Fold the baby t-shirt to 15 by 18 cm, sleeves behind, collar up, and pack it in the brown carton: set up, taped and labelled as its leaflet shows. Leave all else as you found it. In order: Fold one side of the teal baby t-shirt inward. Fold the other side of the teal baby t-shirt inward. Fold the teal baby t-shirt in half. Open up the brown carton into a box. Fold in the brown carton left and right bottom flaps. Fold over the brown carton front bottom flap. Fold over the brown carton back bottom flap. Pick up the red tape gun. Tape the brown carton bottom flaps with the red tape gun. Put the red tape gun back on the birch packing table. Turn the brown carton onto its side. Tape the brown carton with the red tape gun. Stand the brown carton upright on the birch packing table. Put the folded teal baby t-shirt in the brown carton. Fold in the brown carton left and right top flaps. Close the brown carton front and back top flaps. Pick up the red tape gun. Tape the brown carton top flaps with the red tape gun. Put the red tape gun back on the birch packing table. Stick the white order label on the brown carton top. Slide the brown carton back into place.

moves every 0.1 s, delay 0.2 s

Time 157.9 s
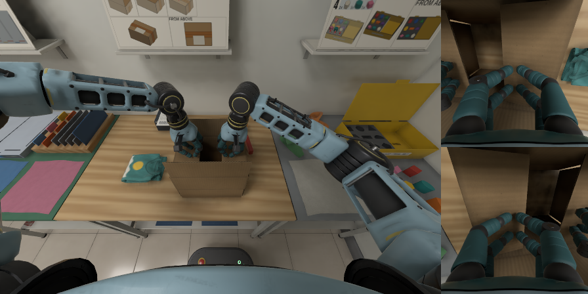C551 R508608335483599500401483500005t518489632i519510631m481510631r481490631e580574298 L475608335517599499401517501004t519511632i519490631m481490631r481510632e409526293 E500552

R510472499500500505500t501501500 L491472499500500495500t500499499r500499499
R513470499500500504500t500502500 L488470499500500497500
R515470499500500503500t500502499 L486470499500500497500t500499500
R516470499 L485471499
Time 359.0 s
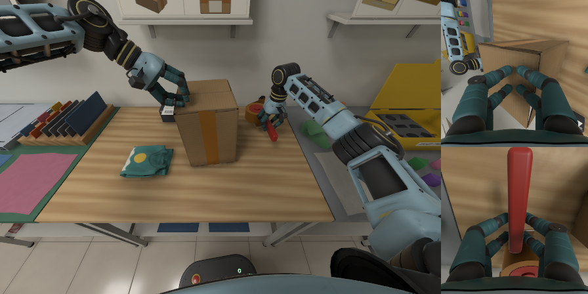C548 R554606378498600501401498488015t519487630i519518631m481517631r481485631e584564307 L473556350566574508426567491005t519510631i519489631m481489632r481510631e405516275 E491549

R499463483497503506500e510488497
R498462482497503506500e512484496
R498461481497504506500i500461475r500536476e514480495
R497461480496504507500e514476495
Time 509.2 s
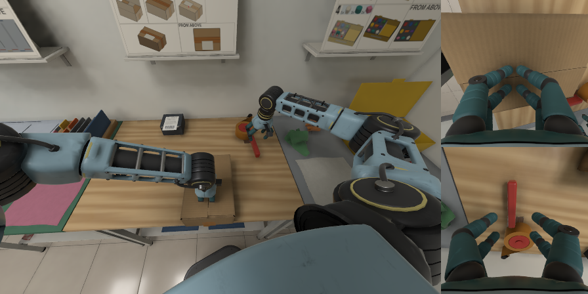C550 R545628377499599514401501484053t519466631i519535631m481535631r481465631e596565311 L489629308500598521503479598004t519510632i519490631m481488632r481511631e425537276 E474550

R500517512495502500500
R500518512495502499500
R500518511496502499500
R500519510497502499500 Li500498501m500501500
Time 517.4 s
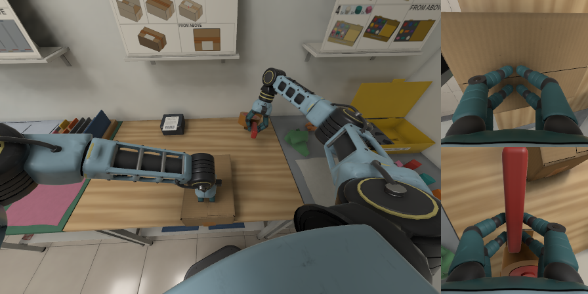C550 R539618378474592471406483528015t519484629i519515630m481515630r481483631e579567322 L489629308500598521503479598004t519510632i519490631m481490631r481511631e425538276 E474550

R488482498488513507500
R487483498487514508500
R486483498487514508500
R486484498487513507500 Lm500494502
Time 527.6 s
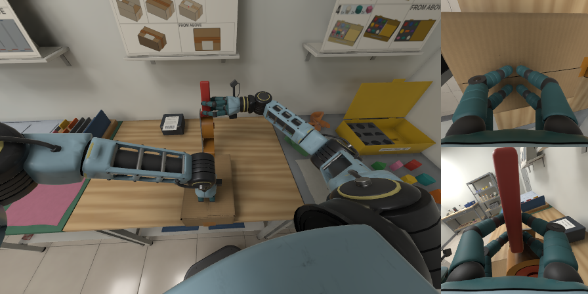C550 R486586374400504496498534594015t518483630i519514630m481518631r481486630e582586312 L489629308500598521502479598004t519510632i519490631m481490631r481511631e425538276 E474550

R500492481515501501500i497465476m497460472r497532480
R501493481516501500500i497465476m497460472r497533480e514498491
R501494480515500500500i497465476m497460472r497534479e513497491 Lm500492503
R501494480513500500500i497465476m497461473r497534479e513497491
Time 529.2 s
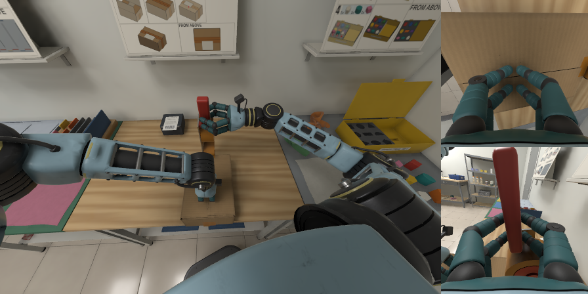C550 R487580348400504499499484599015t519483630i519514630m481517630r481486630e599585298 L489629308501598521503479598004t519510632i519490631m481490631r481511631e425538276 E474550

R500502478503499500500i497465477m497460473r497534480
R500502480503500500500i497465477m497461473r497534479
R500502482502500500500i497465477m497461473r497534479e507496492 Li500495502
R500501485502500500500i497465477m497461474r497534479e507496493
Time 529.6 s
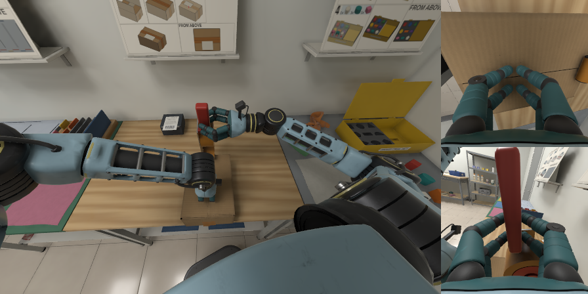C550 R487580341400504499498479598015t519483630i519514630m481516630r481485630e601584295 L489629309500598521502479598004t519510632i519490631m481490631r481511631e425538277 E474550

R500501487i497465477m497461474r497534479e505497494
R500502491501500500500i497465477m497461474r497534479e503499496 Lm500491503
Ri497465477m497461473r497534479e502500497
Ri497465477m497461474r497534479
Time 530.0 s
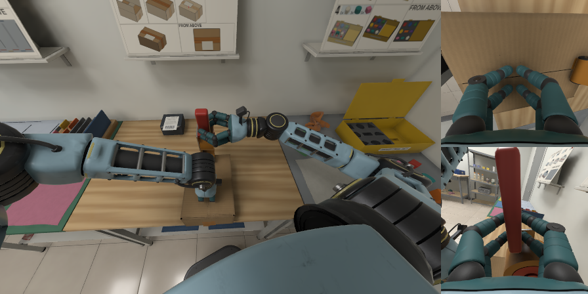C550 R487580336400504500499477597015t519483630i519514630m481516630r481485630e604582293 L489629309500598521502479598004t519510632i519490631m481490631r481511631e425538277 E474550

Ri497465477m497461474r497534480
Ri497465477m497461474r497534480
Ri497465477m497461474r497534479
Ri497465477m497461474r497534479 Lm500491504
Ri497465477m497461474r497534479 L499500500500500499500
Ri497465477m497461474r497534479 L498495500500500498500
Ri497465477m497461474r497534479 L497490499500500497500
Ri497465477m497462474r497534479 L495486498500500497500m500493502
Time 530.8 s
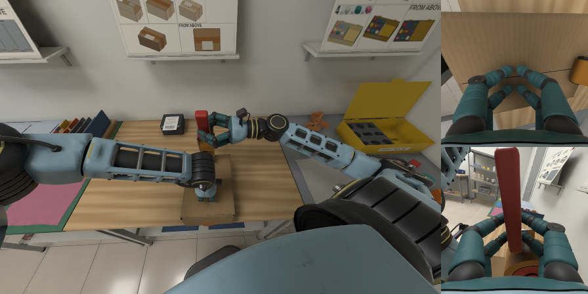C550 R487580335400504500499476597015t519483630i519514630m481516630r481485630e604582292 L489629309500598521502479598005t519510632i519489631m481489631r481511631e425538277 E474550

Ri497465477m497461474r497534480 L491487499500500495500i500502499m500501499
Ri497465477m497461474r497534480 L487492499499499492500i500504499m500506498
Ri497465477m497461474r497534479 L481497501498499490500m500507497
R499501499i497465477m497462474r497534479 L476500501498499488500i500503499
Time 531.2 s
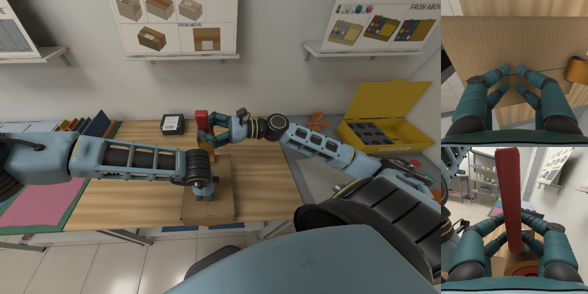C550 R487580335400504500499476597015t519483630i519514630m481516630r481485630e604582291 L488625308504598520502479598008t519510632i519486633m481482634r481511631e421536275 E474550

Ri497465477m497462474r497534479 L472502502498499488500
Ri497465477m497461474r497534479 L469502502498499488500
Ri497465477m497461474r497534479 L469503502498499488500m500501500
Ri497465477m497462474r497534479 L470503502498499488500
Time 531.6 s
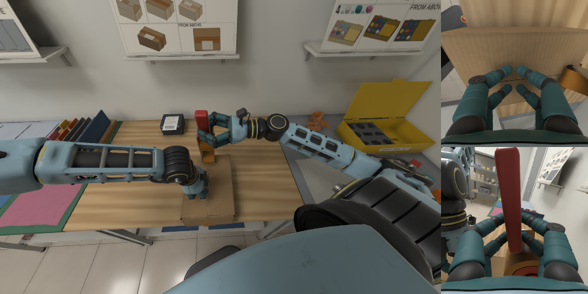C550 R487580335400504500499476597015t519483630i519514630m481516630r481485630e604582291 L481625309516597518498482598005t519510632i519489631m481489631r481511631e410538270 E474550

Ri497465477m497462474r497534479 L474504501498499489500
Ri497465477m497462474r497534479 L478506500498499490500
Ri497465477m497461474r497534479 L483510500499499492500
Ri497465477m497461474r497534479 L488514499499499494500
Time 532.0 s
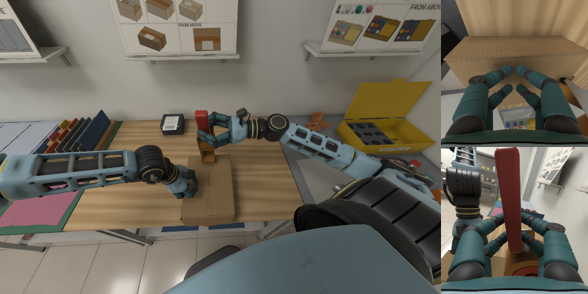C550 R487580335400504500499476597015t519483630i519514630m481516630r481485630e605582291 L472626310528594516495485599004t519510632i519490631m481489631r481511631e399542262 E474550

Ri497465477m497462474r497534479 L491516499499500496500
Ri497465477m497462474r497534479 L494516498
Ri497465477m497461473r497534479 L496514499500500499500i500496502
Ri497465477m497461473r497534479 Li500498501
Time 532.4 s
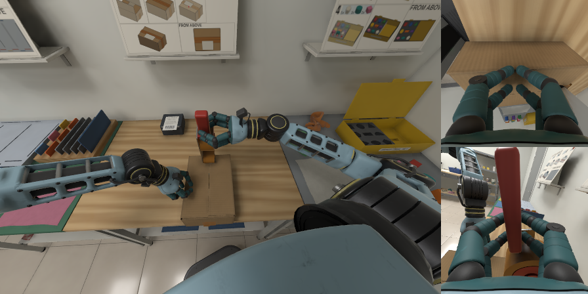C550 R487580335400504500499476597015t519483630i519514630m481516630r481485630e605582292 L468629310536592515493487599001t519510632i519493629m481489631r481511631e394547258 E474550

Ri497465477m497461473r497534479
Ri497465477m497461473r497534479
Ri497465477m497461473r497534479 Lm500497502
Ri497465477m497461473r497534479
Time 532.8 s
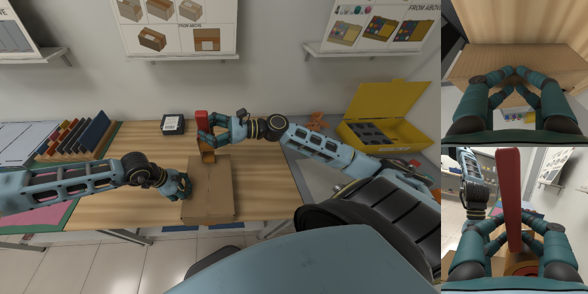C550 R487580335400504500499476597015t519483630i519514630m481516630r481485630e604582292 L467631310537592515493487599004t519510632i519491631m481492630r481511631e393549258 E474550

R499501499i497465477m497461473r497534479 L498505501m500496503
R499501496500500500500i497465477m497461473r497534479
R500502491501500500500i497465477m497461474r497534479 Li500498500
R500502486t501524488i497465477m497462474r497534479 Lm500495503
R500502483502500500500i497465477m497462474r497534479
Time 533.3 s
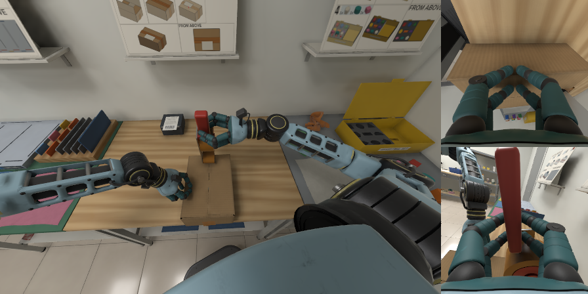C550 R487580335400504500499476597015t519483630i519514630m481516630r481485630e604582292 L467631310538591515493487599004t519510632i519490631m481492630r481511631e393549258 E474550

R499502481502500500500i497465477m497462474r497534479 Lm500495504
R499502481502500500500i497465477m497462474r497534479 Li500499501m500494504
R499502481502500500500i497465477m497462474r497534479
R500502480502500500500i497465477m497462474r497534479 Li500500501m500493504
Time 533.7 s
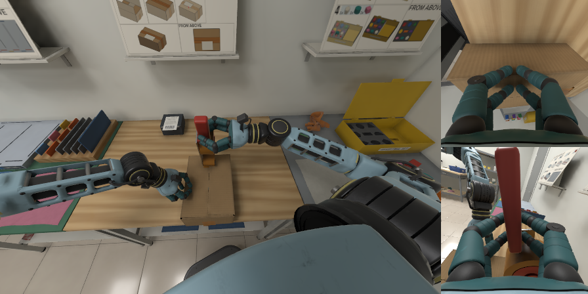C550 R487580330400504500499473596015t519483630i519514630m481516630r481485630e606582289 L467631310538591515493487599005t519510632i519489631m481491630r481511631e393549258 E474550

R500502480502500500500i497465477m497462474r497534479 Li500501500
R500502482502500500500i497465477m497462474r497534479 Lm500492504
R499502485502500500500i497465477m498461473r497534479
R499502489i497465477m498461473r497534479e503498494
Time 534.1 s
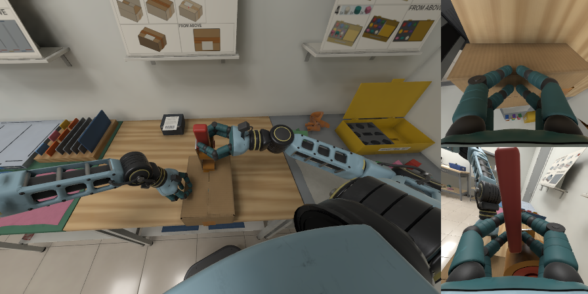C550 R487581324400504500499470595015t519483630i519514630m481516630r481485630e608581285 L467631310538591515493487599005t519510632i519489632m481492631r481511631e393549258 E474550

Ri497465477m497462474r497534479e502498497 Lm500491504
Ri497465477m498462474r497534479
Ri497465477m498462474r497534479 Lm500490503
Ri497465477m498462474r497534479
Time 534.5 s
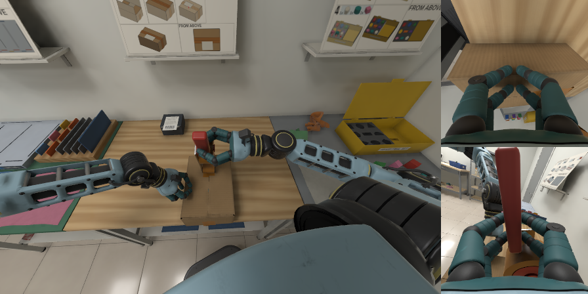C550 R487581319400504500499467595015t519483630i519514630m481516630r481485630e609581283 L467631310538591515493487599005t519510632i519489631m481491631r481511631e393549258 E474550

Ri497465477m498462474r497534479
Ri497465477m498462474r497534479 Lm500490504
R498501501499499500500i497465477m498461474r497534479 L497506501
R496501502i497465477m498462474r497534479 L496506502500499501500 B498500498
R494501504i497465477m498462474r497534479 L494506503 B496501495
R492501505499498500500i498465477m498462474r497534479 L492506503500498501500m500490505 B495501493
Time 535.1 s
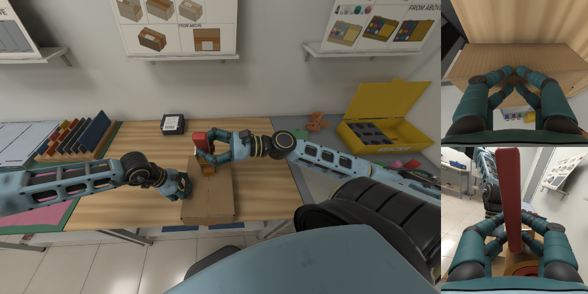C550 R487581319400504500499467595015t519483630i519514630m481516630r481485630e609580283 L467631311538591515493487599005t519510632i519489631m481491630r481511631e393549258 E474550

R490501506i498465477m498462474r497534479 L490506504500498502500 B494501491
R488501508499497500500i498465477m498462474r497534479 L488506505500497502500m500489505 B492501490
R486501510499497500500i498465477m498461474r497534479 L487506506500497502500e499498499 B490501488
R484501510499497500500i498465477m498461474r497534479 L485506507500496502500m500488504e499499499 B490502486
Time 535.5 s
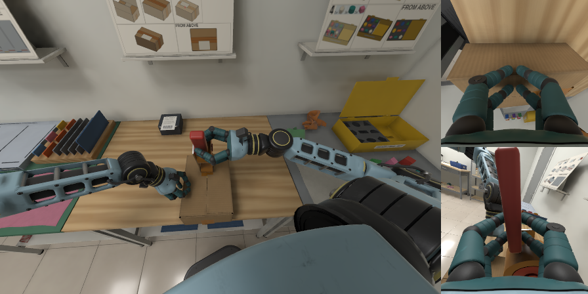C550 R485581320400504498497467595015t519483630i519514630m481516630r481485630e608581286 L465631312538591515491487599004t519510632i519490631m481491631r481511631e392549257 E474550

R482501511499497500500i498465477m498462474r497534479 L484506507500496501500e498499497 B489502484
R481502512499496500500i498465477m498462474r497534479e481510522 L482506508500495501500 B488502482
R479501512499496500500i498465477m498461474r498534479 L480506508500495501500m500487505 B486502481
R478501513499495500500i498465477m498462474r498534479 L480506509500495502500m500486505 B485502480
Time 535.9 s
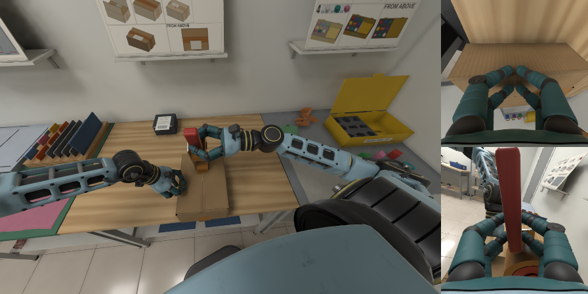C550 R480581323400504495494468594015t519483630i519514630m481516630r481485630e603583292 L460632314537591517487487598004t519510632i519490631m481491631r481511631e391549256 E474550

R476502513499495500500i498465477m498462474r498534479 L479506509500495502500 B484502480
R474502513499495499500i498465477m498462474r498534479 L478506509500495502500m500485505 B484502478
R473501514499495499500i498465477m498462475r498534479 L477506508500494502500 B484503477
R472501515499495499500i498465477m498462474r498534479 L476506509500494501500m500484505 B483503477
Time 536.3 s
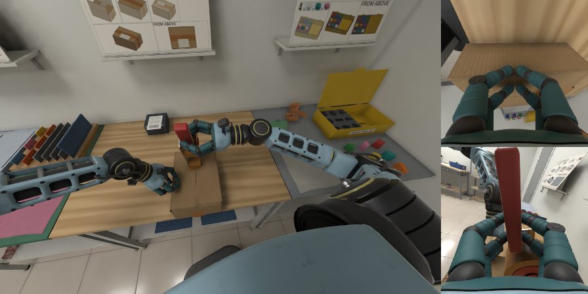C550 R473581327401503489489468594015t519483630i519514630m481516630r481485630e596587299 L454631317536591519482487598004t519510632i519490631m481492631r481511631e390548253 E474550

R472501514499494500500i498465477m498462474r498534479 L476506509500494501500 B483503477
R471502513499494500500i498465477m498461474r498534479 L475506508500494501500i500499500m500483505 B483503476
R471502513499494500500i498465477m498461474r498534479 L475506508500494501500 B483503476
R470502513499494499500i498465477m498462474r498534479 L475506507499493501500m500483505 B482503476
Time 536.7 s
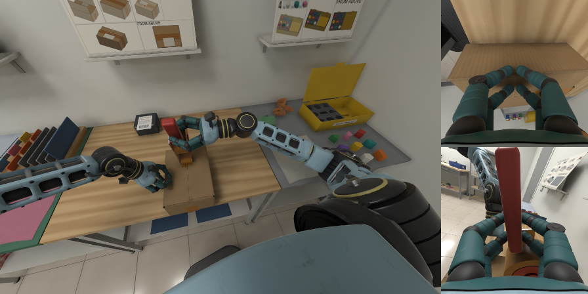C550 R464581331402504483483468593015t519483630i519514630m481516630r481485630e586591306 L445631320535591521476487596004t519510632i519490631m481492630r481511631e388549251 E474550

R470501512499494499500i498465477m498462475r498534479 L475506507499493501500m500482505 B482502476
R471501511499495499500i498465477m498462474r498534479 L475506506499494502500 B483503477
R471502510499495500500i498465477m498461474r498534479 L476505506500494502500 B484503478
R472502510499495500500i498465477m498461474r498534479 L477506505500495501500m500481505 B484503478
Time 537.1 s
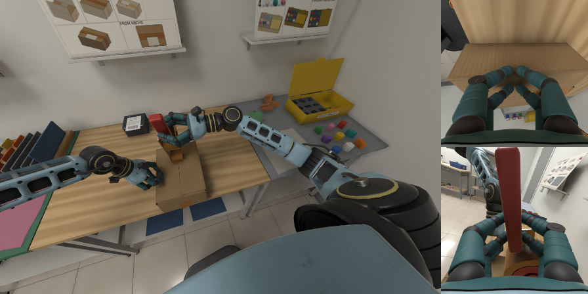C550 R455581335403504476476468591015t519483630i519514630m481516630r481485630e573594312 L436631322534591524469487594004t519510632i519490631m481492630r481511631e386550248 E474550

R472502509499495500500i498465477m498461474r498534479 L477506504500494501500 B485502479
R474502508500495500500i498465477m498461474r498534479 L479506503499495501500 B485502480
R475502508499496499500t500524488i498465477m498462474r498534479 L480506503499495501500m500481505 B486502482
R477502507500496499500i498465477m498461474r498534479 L482506503499496501500 B487502483
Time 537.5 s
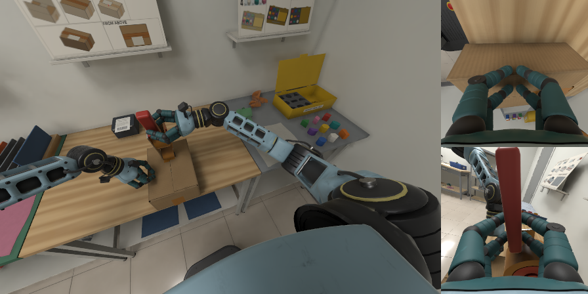C550 R445581338405503470470468590015t519483630i519514630m481516630r481485630e561594315 L428631324532591526464487592005t519510632i519489631m481491630r481511631e384550245 E474550

R479502506499497499500i498465477m498461474r498534479 L483506502499496501500 B489502484
R480502505499497500500i498465477m498461474r498534479 L485506502499496501500 B490502485
R482502505499497500500i498465477m498461474r498534479 L487506501i500501500 B491501487
R485502504i498465477m498461474r498534479 L489506501500497501500m500481506 B492501490
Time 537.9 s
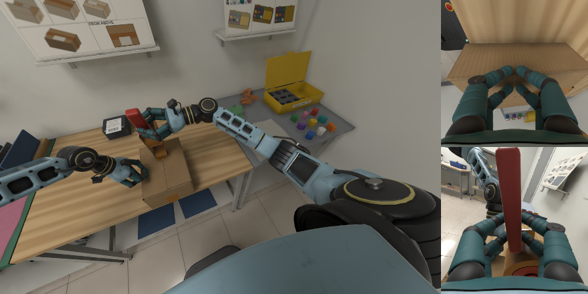C550 R437581340407504465465468588015t519483630i519514630m481516630r481485630e551592318 L421631325531591527459487590005t519510632i519489631m481490630r481511631e383551243 E474550

R488502503500498500500i498465477m498461474r498534479 L491506501 B493501492
R490502503i498465477m498461474r498534479 L493506501500498502500 B495501493
R492502502500499500500i498465477m498461474r498534479 L494506500 B496501495
R494502502i498465477m498461474r498534479 B498500497
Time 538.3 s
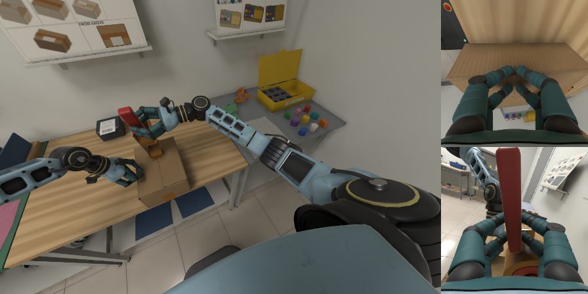C550 R432581341408504462463468587015t519483630i519514630m481516630r481485630e544590318 L416631326530591528456487589004t519510632i519490631m481490631r481511631e383551242 E474550

Ri498465477m498461474r498535479 L499507499499499501500
Ri498465477m498461474r498535479 L500507499
Ri498465477m498462474r498535479
Ri498465477m498462474r498535479 Lm500483504
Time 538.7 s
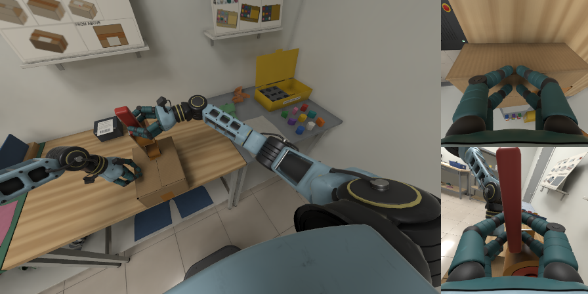C550 R430581342408504461462468587015t519483630i519514630m481516630r481485630e542590319 L414631326529591529455486588004t519510632i519490631m481489632r481511631e382551242 E474550

Ri498465477m498462474r498535479
Ri498465477m498461474r498535479
Ri498465477m498462474r498535479 Lm500484504
Ri498465477m498462474r498535479
Ri498465477m498462474r498535479
Ri498465477m498462474r498535479 Lm500485504
Ri498465477m498462474r498535479
Ri498465477m498462474r498535479
Ri498465477m498462474r498535479
R500500500i498465477m498462474r498535479 L500500500500500500500m500486504 E504500
Ri498465477m498462474r498535479 E524501
Ri498465477m498462474r498535479 E555502
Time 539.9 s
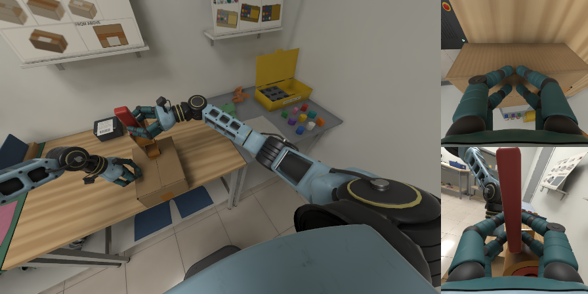C550 R430581342408504461462468587015t519483630i519514630m481516630r481485630e542590319 L414631326529591529454487588004t519510632i519490631m481488631r481511631e382551242 E474550

R500500499i498465477m498462474r498535479 E586503
Ri498465477m498462474r498535479 Lm500490503 E604504
Ri498465477m498462474r498535479 E601504
Ri498465477m498462474r498535479 Lm500491502 E576503
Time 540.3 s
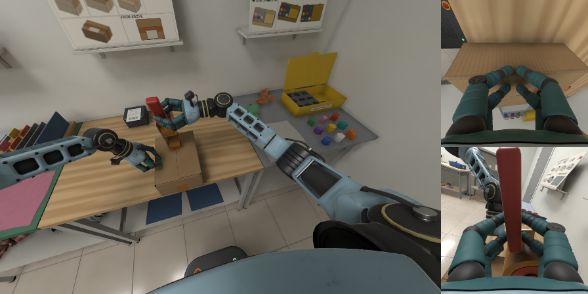C551 R456581354402504483482468593015t519483630i519514630m481516630r481485631e560589306 L437630343536591522474487596004t519510632i519490631m481486633r481511631e387551266 E487551

Ri498465477m498462474r498535479 Lm500492502
Ri498465477m498462474r498535479 Lm500493502
Ri498465477m498462474r498535479 Lm500494502
Ri498465477m498462474r498535479 Lm500495501
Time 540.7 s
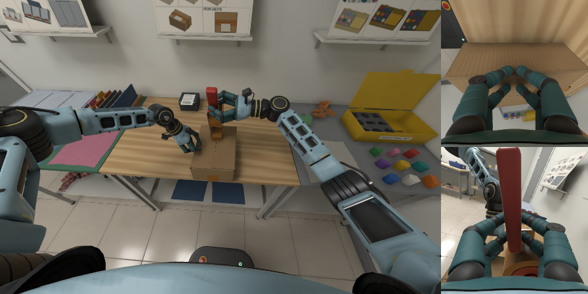C551 R495580362401504514512468594015t519483630i519514630m481516630r481485631e580589284 L474630357541591510505487599004t519510632i519490631m481486633r481511631e403551299 E505552

Ri498465477m498462474r498535479
Ri498465477m498462474r498535479 Lm500496501
Ri498465477m498462475r498535479 Lm500496501
R500500498i498465477m498462475r498535479 Lm500497501
R499501495501500500500i498465477m498462475r498535479 L500502499
R499501492i498465477m498462475r498535479 Lm500498501
R498501488502500500500i498465477m498462475r498535479
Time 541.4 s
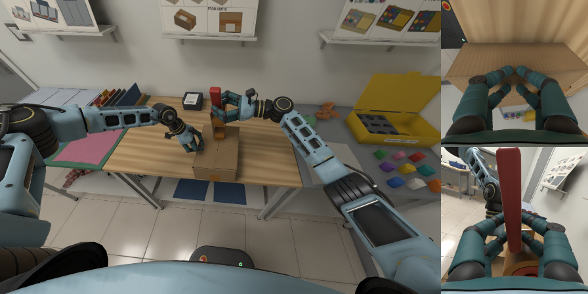C551 R497580362401504515513468594015t519483630i519514630m481516630r481485631e581589284 L475630357541591509506487599004t519510632i519490631m481487632r481511631e404551301 E506552

R498502486i498465477m498462475r498535479 L500503499m500499501
R498503484502499500500i498465477m498462475r498535479 L500504499m500499500
R498503482502499500500i498465477m498462475r498534479 Lm500500501
R497504480502499500500i498465477m498462475r498534479 L500505500m500500501
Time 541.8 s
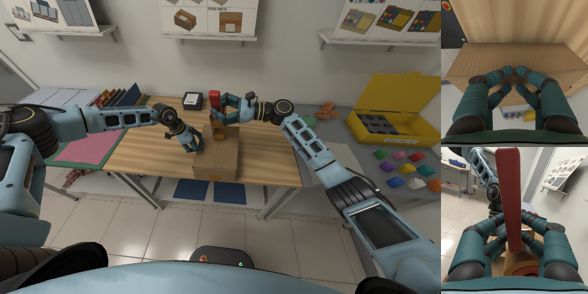C551 R496581358401504515513466593015t519483630i519514630m481516630r481485630e582591282 L475631357541591509506487599004t519510632i519490631m481487632r481511631e403551301 E506552

R497504479502499500500i498465477m498462475r498534479 Lm500500501
R497505478503499500500i498465477m498462475r498534479
R497505477i498466477m498462475r498534479
R497505477502500500500i498466477m498462475r498534479
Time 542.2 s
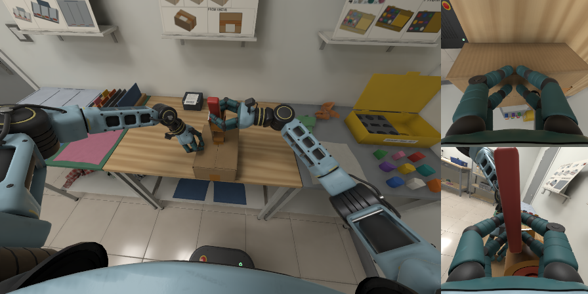C551 R495582353401504515512462592015t519483630i519514630m481516630r481485630e585593279 L475631357541591509507487599004t519510632i519490631m481489631r481511631e404551302 E506552

R497504477502500500500i498466478m498462476r498534480
R497504477502500500500i498466478m498462476r498534480 Lm500501500
R497504477502499500500i498466478m498462476r498534480e511504487
R497504477502499500500t501525488i498466478m498462475r498533480
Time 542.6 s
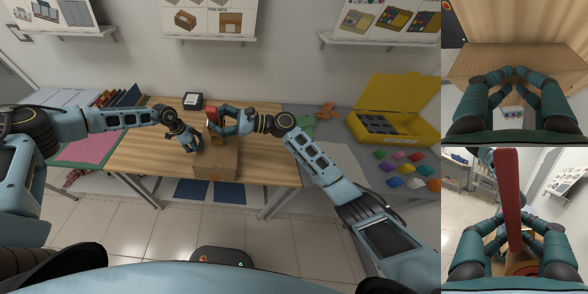C551 R494583345401504515512458590015t519483630i519514630m481517630r481485630e588596274 L475631357541591509507487599004t519510632i519490631m481489631r481511631e404551302 E506552

R497504477502499500500i498466478m498462475r498533480
R496504476502499500500i498466478m498462475r498533480
R496504476502500500500i498466478m498462475r498533480
R496504476502500500500i498466478m498462475r498533480
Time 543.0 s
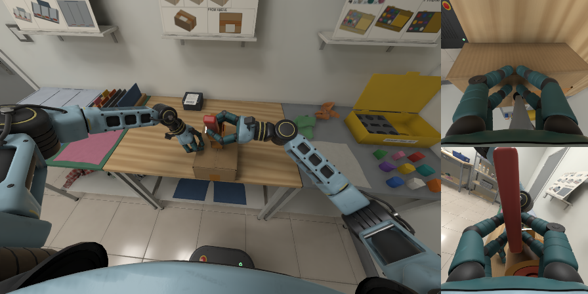C551 R494583338401503515512454588015t519483630i519514630m481517630r481485630e591598270 L475631357541591509507487599004t519510632i519490631m481489631r481511631e404551302 E506552

R497505477501500500500i498466478m498462475r498533480
R497505477501499499500i498466478m498462475r498533480 Lm500502500
R497505477502499499500i498466478m498462475r498533480
R497505477502499500500i498466478m498461475r498533480
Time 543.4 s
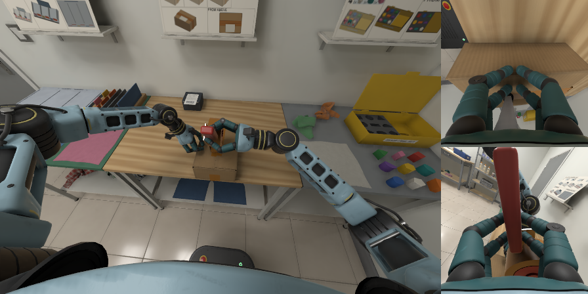C551 R492584330401503515512450586015t519483630i519514630m481517630r481485630e594599265 L475631357541591509507487599004t519510632i519490631m481489631r481511631e404551302 E506552

R497505477502500500500i498466478m498461475r498533480 L500504501
R497505477501500500500i498466478m498461475r498533480 Lm500502501
R497505477502500500500i498466478m498461475r498533480
R497505477502499500500i498466478m498461475r498533480
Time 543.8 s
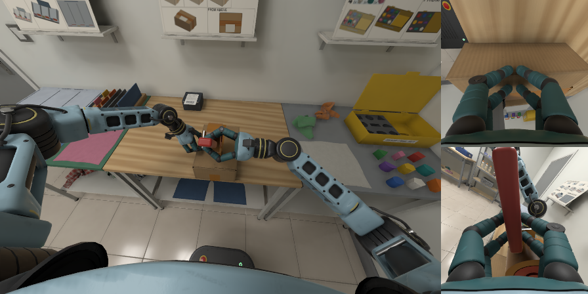C551 R491586323401503515511446583015t519483630i519514630m481517630r481485630e596600261 L475631357541591509507487599004t519510632i519490631m481489631r481511631e404551302 E506552

R497505477502499500500i498466478m498461475r498533480
R497505478502499500500i498466478m498461475r498533480e508499488
R497505478502499500500i498466478m498461475r498533480e509499489
R498505480502499500500i498466478m498461475r498533480
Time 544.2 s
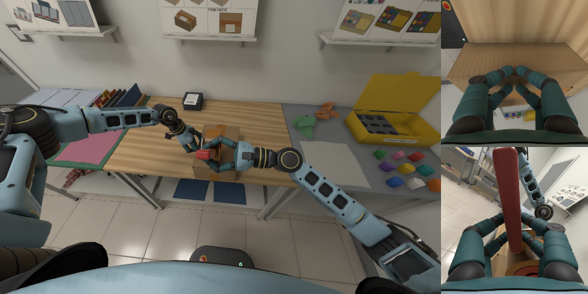C551 R491587315401503515511442581015t519483630i519514630m481517630r481485630e599601256 L475631357541591509507487599004t519510632i519490631m481490631r481511631e404552302 E506552

R498505482502499499500i498466478m498461475r498533480
R498505484i498466478m498461475r498533480
R498504486501500500500i498466478m498461475r498533480
R499504489i498466478m498461475r498533480
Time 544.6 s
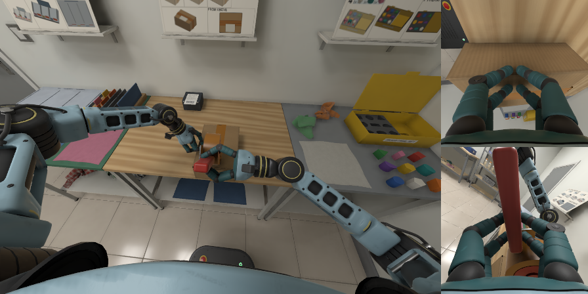C551 R490588309401503515510438578015t519483630i519514630m481517630r481485630e601601253 L475631357541591509507487599004t519510632i519490631m481490631r481511631e404551302 E506552

R499503492500500500500i498466478m498461475r498533481
Ri498466478m498461475r498533480
Ri498466478m498461475r498533481
Ri498466478m498461475r498533481
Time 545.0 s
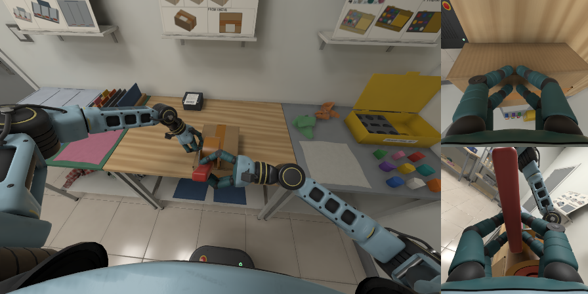C551 R489589305401503515510436576015t519483630i519514630m481517631r481486630e602601250 L475631357541591509507487599004t519510632i519490631m481490631r481511631e404551302 E506552

Ri498466478m498461475r498533481
Ri498466478m498461474r498533480
Ri498466478m498461474r498533480
R500501499i498466478m498461474r498533480 Lm500501500
R500501498i498466478m498461474r498533480
R500502496499499500500i498466478m498461474r498533480
R500502495i498466478m498461474r498533480
R500502494500499500500i498466478m498461474r498533480
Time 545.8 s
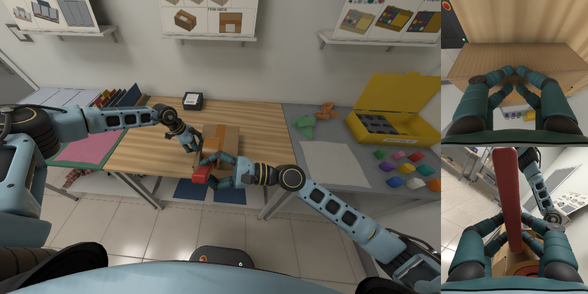C551 R489589304401503515509436576015t519483630i519514630m481517630r481486630e603600250 L475631357541591509507487599004t519510632i519490631m481490631r481511631e404551302 E506552

R499502493i498466478m498461474r498533480
R499502492500500500500i498466478m498461474r498533480
R499503492500500500500i498466478m498461474r498533480
R500503492501500500500i498466478m498461474r498533480
